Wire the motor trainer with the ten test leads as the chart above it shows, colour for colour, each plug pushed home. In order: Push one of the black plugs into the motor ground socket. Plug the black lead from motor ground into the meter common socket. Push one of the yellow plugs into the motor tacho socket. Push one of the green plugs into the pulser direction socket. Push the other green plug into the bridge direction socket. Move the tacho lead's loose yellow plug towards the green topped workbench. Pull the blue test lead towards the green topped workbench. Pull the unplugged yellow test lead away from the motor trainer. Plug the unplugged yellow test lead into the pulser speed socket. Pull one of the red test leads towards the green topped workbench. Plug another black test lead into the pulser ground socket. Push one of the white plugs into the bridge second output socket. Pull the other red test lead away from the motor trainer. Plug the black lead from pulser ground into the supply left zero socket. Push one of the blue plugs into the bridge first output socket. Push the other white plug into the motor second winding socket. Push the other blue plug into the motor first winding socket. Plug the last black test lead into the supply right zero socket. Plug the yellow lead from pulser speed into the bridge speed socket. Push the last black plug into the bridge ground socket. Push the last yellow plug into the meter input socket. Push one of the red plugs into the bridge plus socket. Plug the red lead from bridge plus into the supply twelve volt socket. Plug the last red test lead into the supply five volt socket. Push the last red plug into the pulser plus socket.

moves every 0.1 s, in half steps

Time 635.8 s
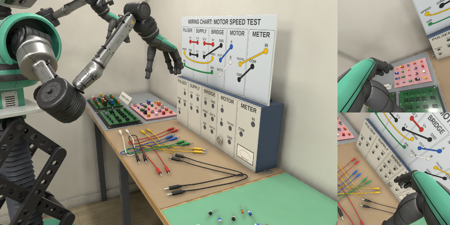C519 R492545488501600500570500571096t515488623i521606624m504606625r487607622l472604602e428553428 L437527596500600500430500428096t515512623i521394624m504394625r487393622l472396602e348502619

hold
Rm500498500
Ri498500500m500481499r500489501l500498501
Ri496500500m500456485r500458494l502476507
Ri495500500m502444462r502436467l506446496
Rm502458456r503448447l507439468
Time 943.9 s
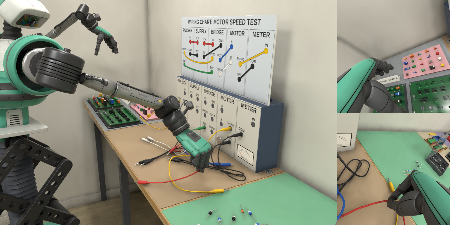C519 R523614446506599508581500441000t515541625i517551625m507545562r490543556l478542551e434532416 L417542621500600500430500428096t515512623i521394624m504394625r487393622l472396602e328532628

R497488466500492500500
R500492481
hold
hold
R500500500
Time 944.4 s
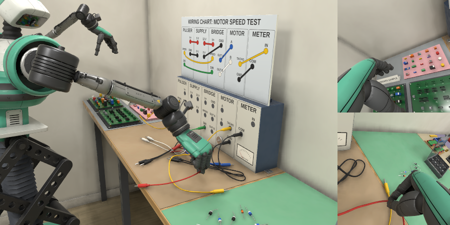C519 R523613443506599508582500443000t515541625i517551625m507545562r490543556l478542551e432530415 L417542621500600500430500428096t515512623i521394624m504394625r487393622l472396602e328532628

hold
hold
hold
hold
hold
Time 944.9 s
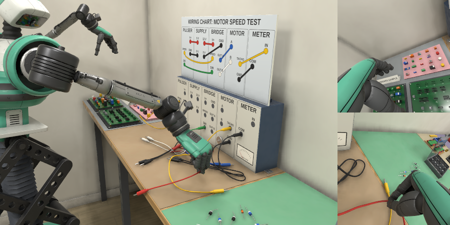C519 R523613443506599508582500443000t515541625i517551625m507545562r490543556l478542551e432530415 L417542621500600500430500428096t515512623i521394624m504394625r487393622l472396602e328532628

hold
hold
hold
hold
hold
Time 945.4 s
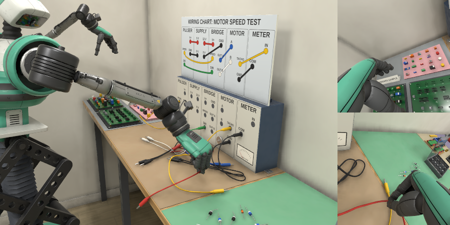C519 R523613443506599508582500443000t515541625i517551625m507545562r490543556l478542551e432530415 L417542621500600500430500428096t515512623i521394624m504394625r487393622l472396602e328532628

hold
hold
hold
R499498495
R499496490
R500494488
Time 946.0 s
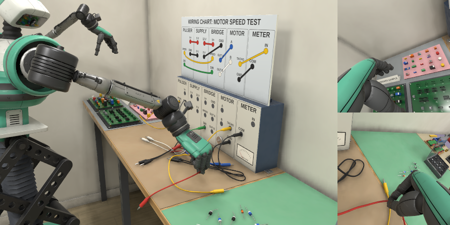C519 R523613442506599508582500443000t515541625i517551625m507545562r490543556l478542551e431530415 L417542621500600500430500428096t515512623i521394624m504394625r487393622l472396602e328532628

R500494488
R500494488
R499494486
R499494486
R499496486
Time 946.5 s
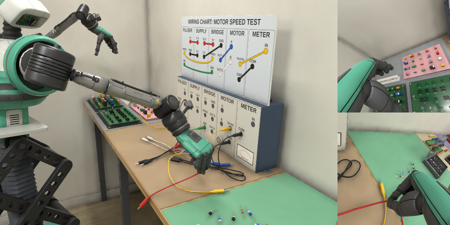C519 R523611439506599508583500444000t515541625i517551625m507545562r490543556l478542551e430529414 L417542621500600500430500428096t515512623i521394624m504394625r487393622l472396602e328532628

R501496487
R499494486
R499494486
R499494486
R501494487
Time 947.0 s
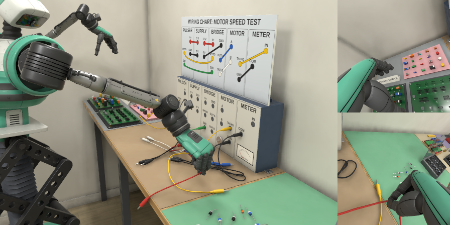C519 R523610436506599508583500444000t515541625i517551625m507545562r490543556l478542551e428528413 L417542621500600500430500428096t515512623i521394624m504394625r487393622l472396602e328532628

R501494487500502500500
R499496486
R499496483
R500494481
R500494481
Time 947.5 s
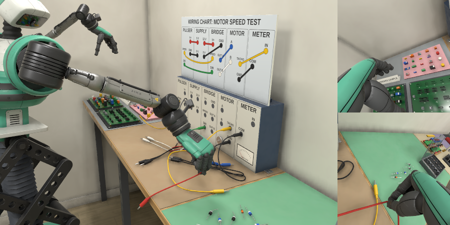C519 R523609434506599509582500443000t515541625i517550625m507545562r490543556l478542551e427528413 L417542621500600500430500428096t515512623i521394624m504394625r487393622l472396602e328532628

R500500500500500500500
R499504502i504482492
hold
hold
Rt502521493
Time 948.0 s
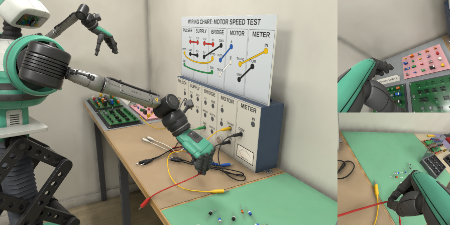C519 R523609435506599509582500443000t515541625i517550625m507545562r490543556l478542551e428528413 L417542621500600500430500428096t515512623i521394624m504394625r487393622l472396602e328532628

hold
R502500497498502499500
R511496504
R521490515
R529486522500502500500
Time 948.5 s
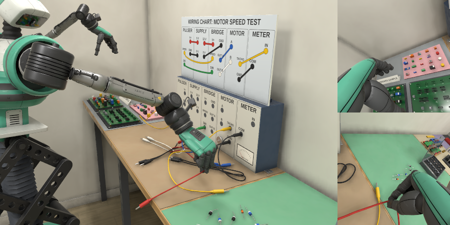C519 R526608437507599508582499443000t514541625i517551626m507545562r490543556l478542551e429529414 L417542621500600500430500428096t515512623i521394624m504394625r487393622l472396602e328532628

R532484528i504481492
R534484529
R535484530
R535484528499502497500
R537484524
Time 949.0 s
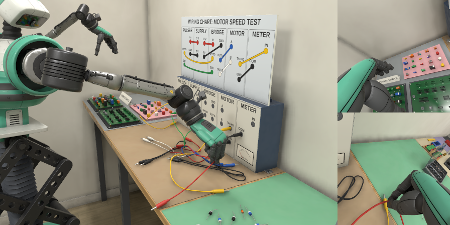C519 R534604444508599508581499442000t514540625i517551626m507545562r490543556l478542551e437531418 L417542621500600500430500428096t515512623i521394624m504394625r487393622l472396602e328532628

R537482520501500498500
R538480518
R537480515502498497500
R539480516
R538482514
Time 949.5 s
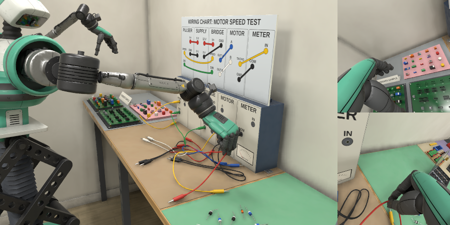C519 R544600448509599510582498442000t514540626i517551626m507545562r490543556l478542551e443534423 L417542621500600500430500428096t515512623i521394624m504394625r487393622l472396602e328532628

R534482513503500499500
R521488508
R508494502501500498500
hold
hold
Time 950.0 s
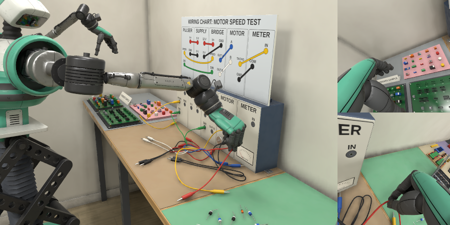C519 R548598450509599511582498442000t514540626i517551626m507545562r490543556l478542551e446536425 L417542621500600500430500428096t515512623i521394624m504394625r487393622l472396602e328532628

hold
hold
R502498497
R504496493
R505494491500502500500
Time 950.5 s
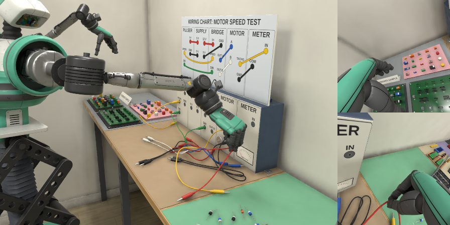C519 R549598449509599510582498442000t514540626i517551626m507545562r490543556l478542551e446536425 L417542621500600500430500428096t515512623i521394624m504394625r487393622l472396602e328532628

R505494491
R506496490
R506496490500502500500
R506494490
R506494490500502500500
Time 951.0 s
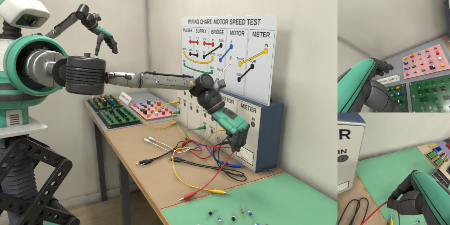C519 R550596447509599510581499441000t514540626i517551626m507545562r490543556l478542551e447536426 L417542621500600500430500428096t515512623i521394624m504394625r487393622l472396602e328532628

R504496489
R504496489500502500500
R504494489
R506494490500502500500
R507494488
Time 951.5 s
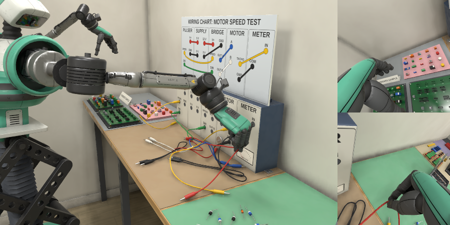C519 R551595444509599510580499440000t514540626i517551626m507545562r490543556l478542551e447536426 L417542621500600500430500428096t515512623i521394624m504394625r487393622l472396602e328532628

R506496490502502501500
R506494490
R504494489500502500500
R505494487
R505496487501504498500
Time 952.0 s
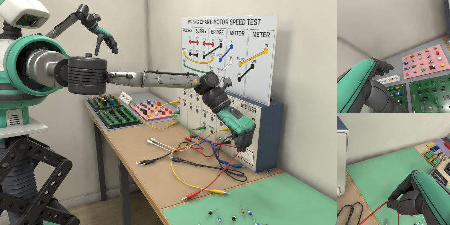C519 R553594442509599511579499439000t514540626i517551626m507545562r490543556l478542551e447536427 L417542621500600500430500428096t515512623i521394624m504394625r487393622l472396602e328532628

R507496488
R505494487
R505494487
R505496491500502500500
R505496491
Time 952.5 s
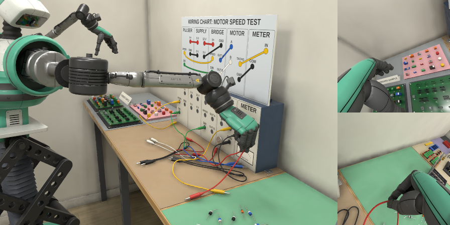C519 R554593439510599511578499437000t514540626i517551626m507545562r490543556l478542551e448537427 L417542620500600500430500428096t515512623i521394624m504394625r487393622l472396602e328532628

R505496491
R505494491500502500500
R505494491
R506496490500502500500
R506496490500502500500
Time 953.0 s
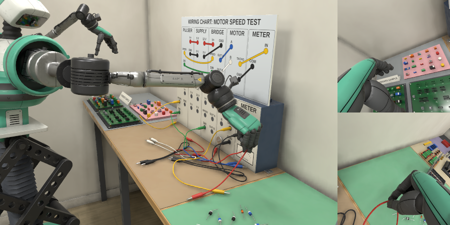C519 R556592437510599511577499436000t514540626i517551626m507545562r490543556l478542551e449537428 L417542621500600500430500428096t515512623i521394624m504394625r487393622l472396602e328532628

R506494490
R503494490500502500500
hold
hold
hold
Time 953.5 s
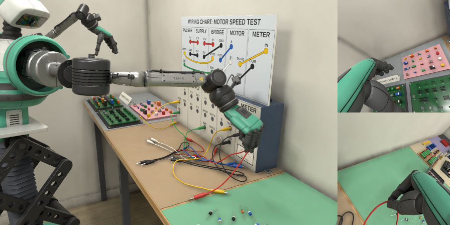C519 R556592435510599511576500435000t514540626i517551626m507545562r490543556l478542551e449537428 L417542621500600500430500428096t515512623i521394624m504394625r487393622l472396602e328532628

R498486487500498500500
R494472475501496498500
R490464466501494498500
R488464465501492498500
R491462464503492499500
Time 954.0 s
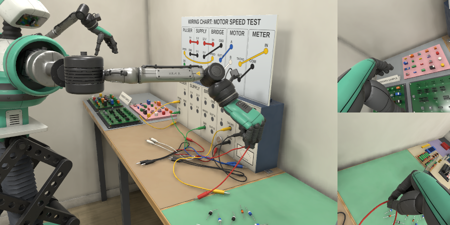C519 R554585428510599512579499439000t514540626i517551626m507545562r490543556l478542551e446535425 L417542621500600500430500428096t515512623i521394624m504394625r487393622l472396602e328532628

R490462466504494498500
R488462470504494498500
R483460474501494498500
R477458479503494499500e476496481
R474458485504494498500e471500478
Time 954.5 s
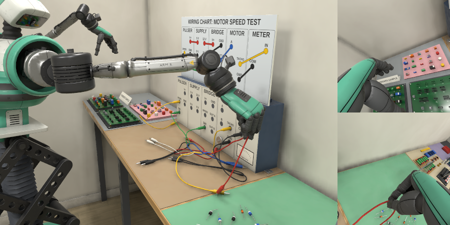C519 R550575422511598515582500443000t514540626i517551626m507545562r490543556l478542551e441533421 L417542621500600500430500428096t515512623i521394624m504394625r487393622l472396602e328532628

R471460490504494498500
R472458493504496498500
R470460491504496498500
R470458491504496498500
R469458493503494499500
